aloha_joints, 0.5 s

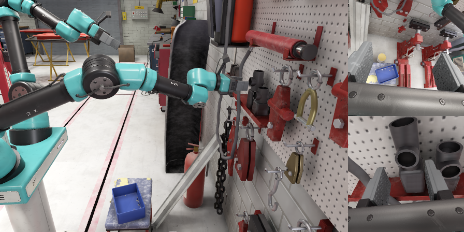R joints -11 64 55 -154 25 -43, 977 -16 1119, 100 4 -9, 4 -100 0, 55. L joints -11 -18 142 -88 3 -93, 435 224 1251, 82 -29 -50, -17 -94 28, 94. Camera 610 -940 1387, 9 91 -40, 100 -9 1
[-0.198, -0.307, 2.483, -1.541, 0.057, -1.629, 1.00, -0.197, 1.115, 0.954, -2.686, 0.443, -0.753, 0.59]

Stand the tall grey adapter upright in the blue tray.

[-0.197, -0.307, 2.483, -1.540, 0.056, -1.630, 1.00, -0.194, 1.164, 0.863, -2.658, 0.418, -0.787, 0.59]
